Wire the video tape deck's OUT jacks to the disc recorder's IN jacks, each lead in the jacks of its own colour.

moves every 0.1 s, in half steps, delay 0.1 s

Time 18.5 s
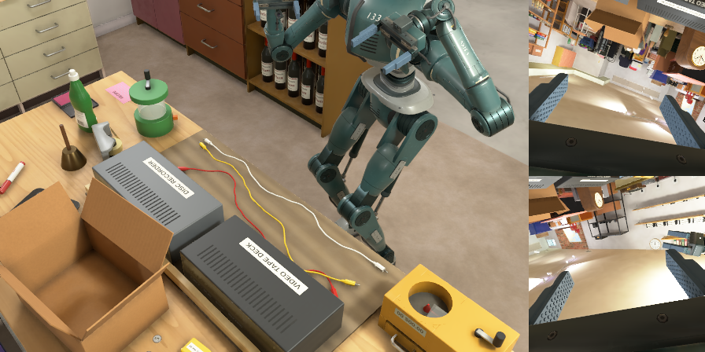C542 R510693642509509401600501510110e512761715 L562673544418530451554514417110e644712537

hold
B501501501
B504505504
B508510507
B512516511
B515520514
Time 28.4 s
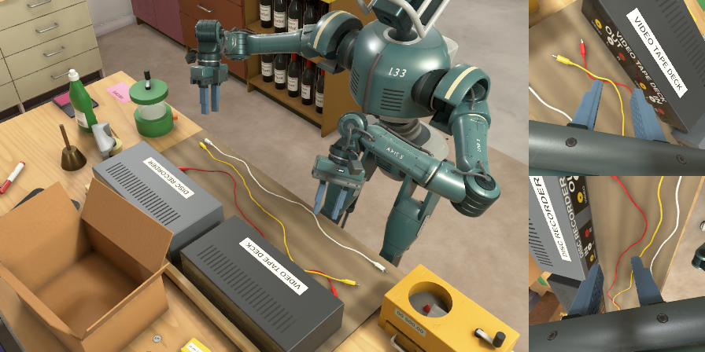C542 R458732567490593464548536580034e477721649 L535737470476585454403475505034e614711466

R472552512522494529500 L521530495513468504500e510502498
R475542509522494529500 L517524497513468504500e507492498
R479534508522494529500 L514518497510466504500e504498498
R486526506521494528500 L511516497510470504500e500496500
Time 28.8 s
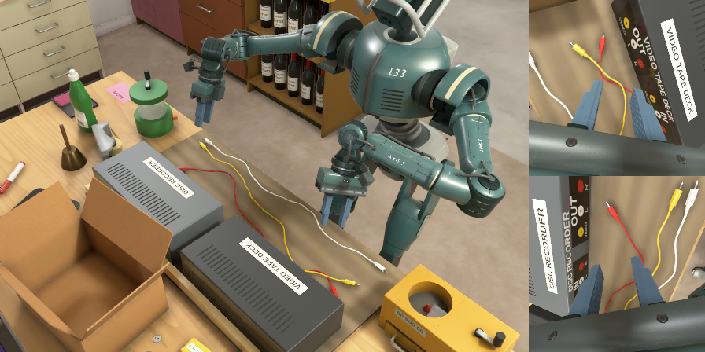C542 R453741569473593477538532587034e477723649 L539742469483588456405473482034e616711466

R490518505516494523500 L507512498509476503500e501490499
R494510503510496515500 L506506497506484503500e500492500
R497506500
R500502500501500501500
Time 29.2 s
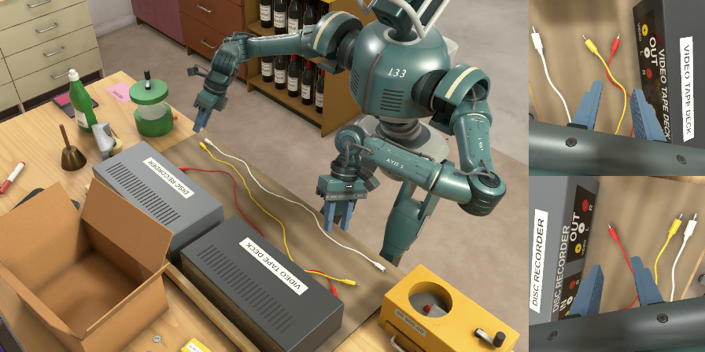C542 R451744570460590486530528591034e477723647 L541744469488590459410472465034e616710466

L500500500500500500500
hold
R499502499500498500490 L499502499501500499490
R494510495504494498500 L498510493501504496500
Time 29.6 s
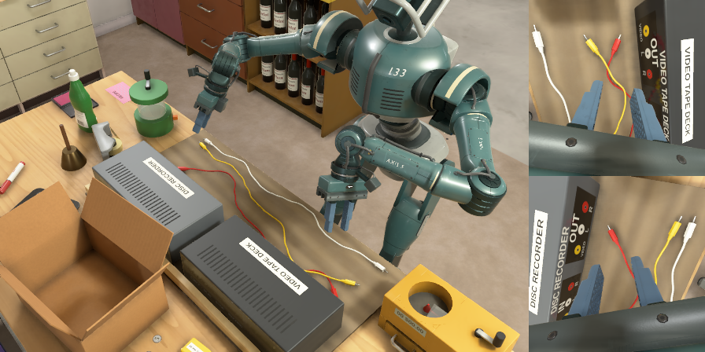C542 R451744570459590486530528591033e477723647 L541744469488590459410472465034e616710466

R488522492510490498500 L498522485503506491500
R483534487513486498500 L497538470504508487500
R478544482515482498500 L496548461505512483500
R477548481518480498500 L496550461505514483500
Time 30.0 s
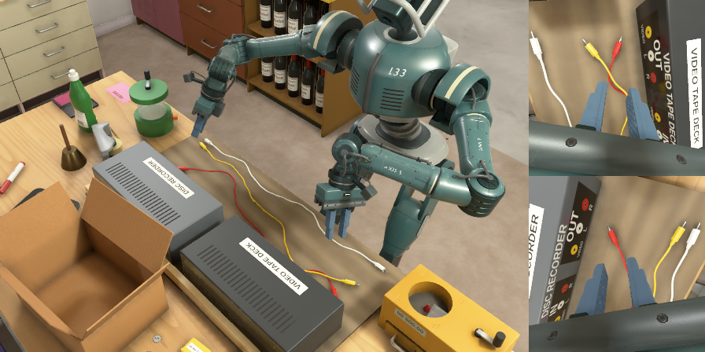C542 R448750568462592489522520595024e476725643 L540751464493592462407481469024e615712466

R477544481518480498500 L496546463505514483500
R482536484520480496500 L497538470505512483500
R487528488517482497500 L496530477504512484500
R490520493513486498500 L498522485504510487500
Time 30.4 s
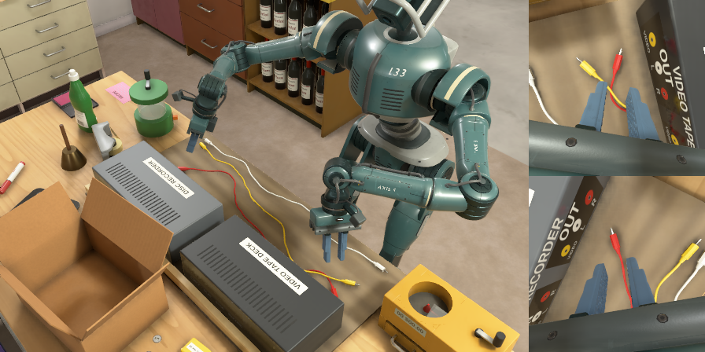C542 R443759564465594497507505600024e475726636 L540760457502594466403495478024e612714467

R493512496508490500500 L498512490503506491500
L500504494e497494500
Le501490499
R500500500500500500500 L501500501500500500500
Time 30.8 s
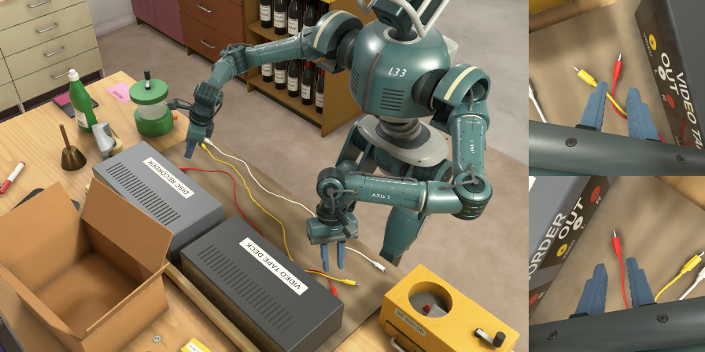C542 R442761563465594500501500600024e475727635 L539763455506594467402500482024e611713467

hold
hold
hold
R496512502 L500510494
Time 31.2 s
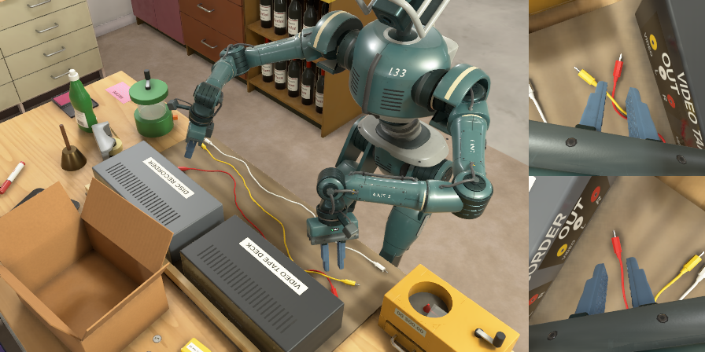C542 R442761563465594500501500600024e475727635 L540763455506594467402500482024e611713467

R490526502 L502524489
R485538502 L504540484500502500500
R483546501500502500500 L505548483
R483546501 L504548484
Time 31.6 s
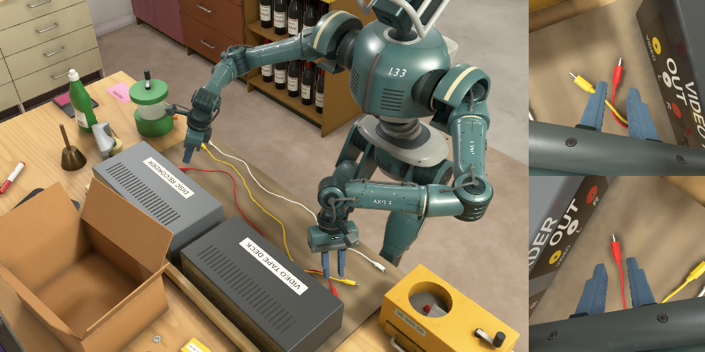C542 R439769563465594501502500600024e476729635 L540770452506594467401500483024e612717468

R486542501 L502542486
R489534500 L501534487
R492526500 L501528493
R494518500 L500518494
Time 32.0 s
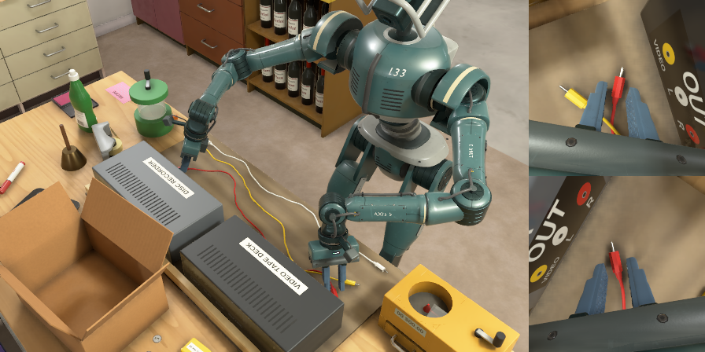C542 R436777563466594501502500600024e476731635 L541778449506594467401500483024e612720468

R494512500 L501510496
L500506497
hold
R500504500 L500502500
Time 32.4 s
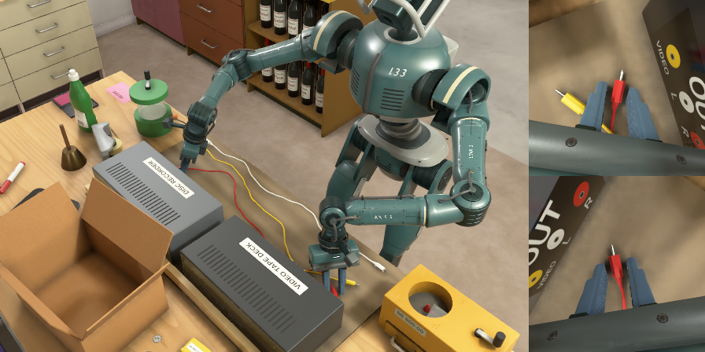C542 R436778563465594500502500600024e476732635 L541779449506594467401500483024e612721468

R500504500500500500476 L500502500501500501476
hold
L497502500500500500500
L497502500
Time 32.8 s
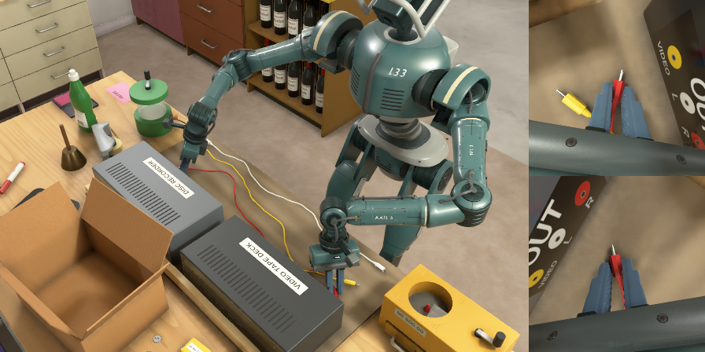C542 R436778563465594500502501600011e476732635 L541779449506594467401500483012e612721468

hold
hold
R500496503501496499500 L500494500
R501488501501490499500 L499484499
R504472498500484500500 L499468499
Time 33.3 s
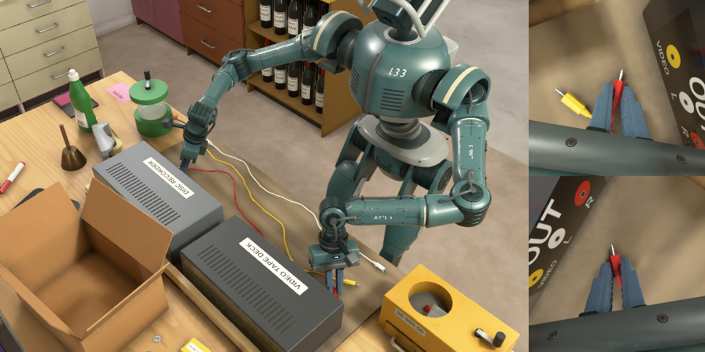C542 R436777563466594500500500600011e476731636 L541779449506594467401500483011e612720468

R508460497500482500500 L499458499
R517458491500480500500 L496452496
R525462482500480500500 L493448496500502500500e494472497
R530470473500480500500 L488446495500510500500
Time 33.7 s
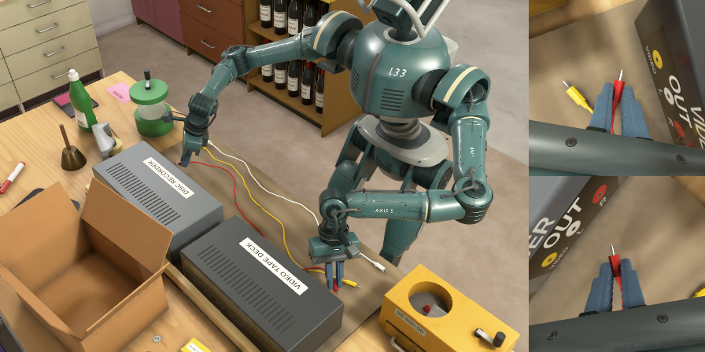C542 R439769562466594495485500599011e476728637 L540769448505594467401500483011e612715467

R533482468500480500500 L487450496500518500500
R535490465500480500500 L482454505500526500500
R537494463500480500500e501510479 L479460516500534500500
R534498463500482500500 L477480531500538500500
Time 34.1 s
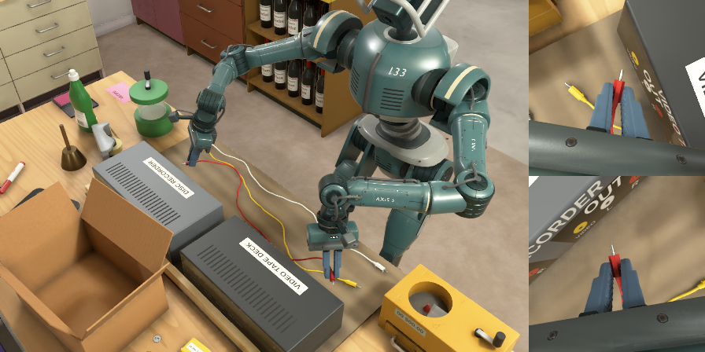C542 R446765555467594490470500596011e475728633 L536758448500594467400500499011e611711467

R535500462500480500500 L479500540500538500500
R534500461499480499500 L480520542500536500500
R533506462499480499500 L484532535500536500500
R528512464500480500500 L485540525500536500500e508512500
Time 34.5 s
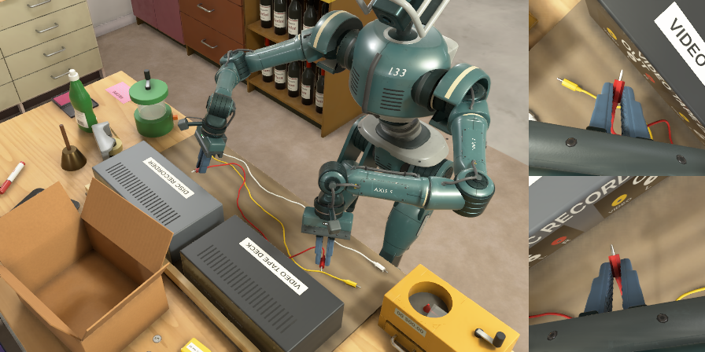C542 R454765547469594485457501590011e475729628 L532760457491594468404500527011e612713467

R524514462500480500500 L488544519500538500500e511514500
R510512466500482500500 L488540510501536501500e511514500
R497510470500480500500 L487532505501536501500
R491506478500480500500 L484518496499536501500
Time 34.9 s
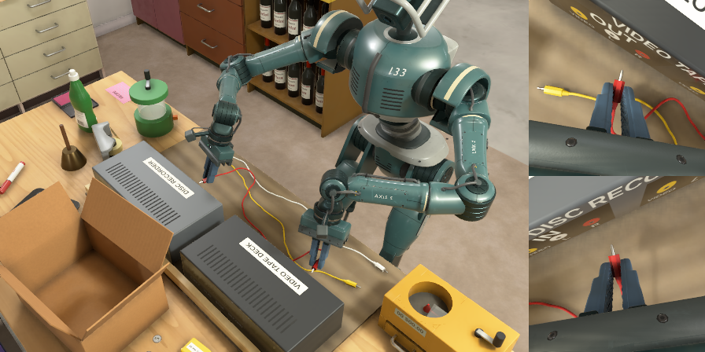C542 R457768539472594480443500582011e476730623 L529768460482594472415500553011e614716467

R488504483500482500500 L486510492499536501500
R488502489499486501500 L490506490500528500500
R491500495499490501500 L494502492500518500500
L496500496
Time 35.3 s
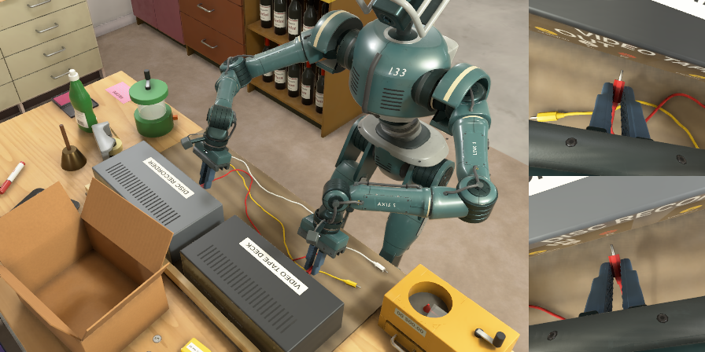C542 R455769535474594477434500575011e476730622 L526771458476594477430500572011e615716467

R500500500 L499498499500502500500
hold
hold
R499500499501498499500 L497502497
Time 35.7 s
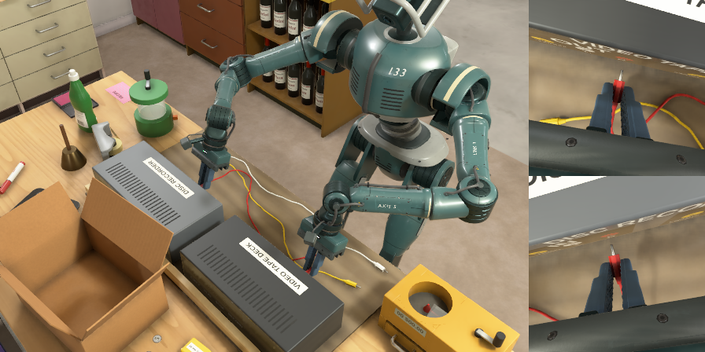C542 R455769535474594476433500574011e476730622 L526771458475594477432500573011e615716467

R496500496501496499500 L493502493
R491500495 L491502492
R490500493 L491500492
R493500493 L491498492499500501500
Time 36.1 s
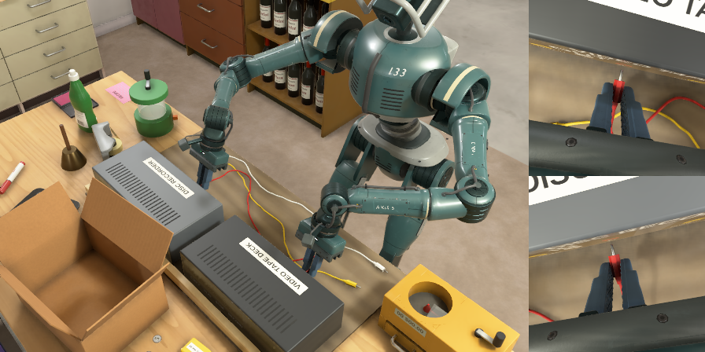C542 R453769534475594476432500573011e476730621 L524771456476594477432500573011e613717467

R494500492 L491498495
R493500493 L493500496
R494500495 L494500495
R494500495 L494500495
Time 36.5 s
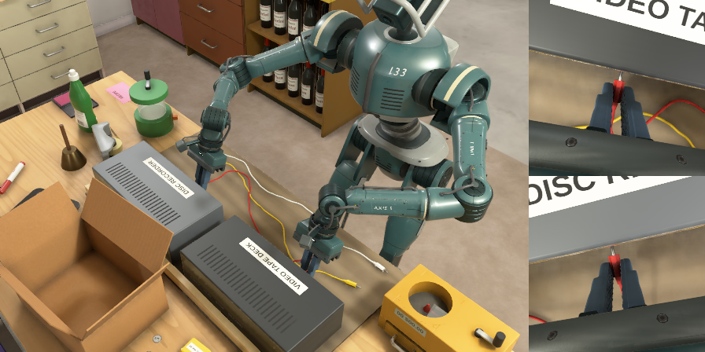C542 R452769533475594477432500573011e476729619 L523771456475594477432500573011e612717468

L494500495
R494502495
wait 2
R491500492 L496500496
R487500488 L497500497
